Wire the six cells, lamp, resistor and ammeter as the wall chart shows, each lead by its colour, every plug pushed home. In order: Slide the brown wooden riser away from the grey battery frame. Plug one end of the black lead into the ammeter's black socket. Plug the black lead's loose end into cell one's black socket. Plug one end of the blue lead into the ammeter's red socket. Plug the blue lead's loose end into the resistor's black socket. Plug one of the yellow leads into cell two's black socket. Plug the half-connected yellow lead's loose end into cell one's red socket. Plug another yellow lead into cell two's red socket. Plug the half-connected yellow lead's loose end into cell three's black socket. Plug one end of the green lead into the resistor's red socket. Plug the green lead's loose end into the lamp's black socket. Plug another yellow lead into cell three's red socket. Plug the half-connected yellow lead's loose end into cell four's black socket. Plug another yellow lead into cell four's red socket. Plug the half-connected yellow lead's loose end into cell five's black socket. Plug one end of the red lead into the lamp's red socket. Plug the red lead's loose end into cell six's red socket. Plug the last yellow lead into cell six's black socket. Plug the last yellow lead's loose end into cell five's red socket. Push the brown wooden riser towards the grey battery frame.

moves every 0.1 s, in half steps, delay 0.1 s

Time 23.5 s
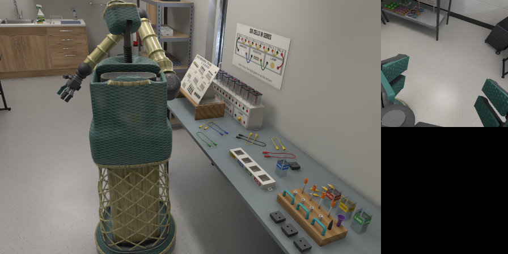C528 R310686680447572454442510581112e425564735

R619574521515446481500e504502504
R626572534515448478500e504502504
R631570543514448475500e503504506
R635566550514452472500e505506507
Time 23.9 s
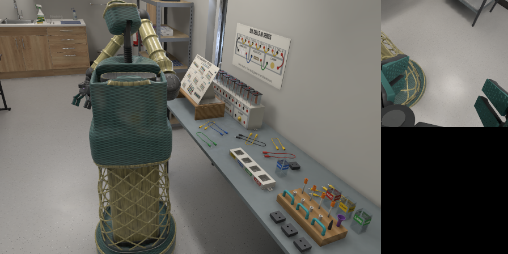C528 R337703686479582447416513552112e427566738

R640560560514454470500e505506507
R641554568513456468500e503506508
R638546574514458467500e503506508
R637538576514462467500e503506508
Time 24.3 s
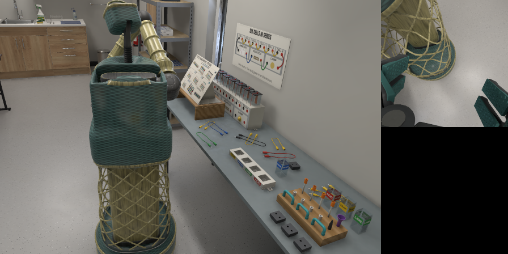C528 R368716700516587454407529523112e430568741

R634530579515464465500e502506507
R630522583515464465500e502508507
R623514582515464465500e502508507
R617506582514466467500e500508506
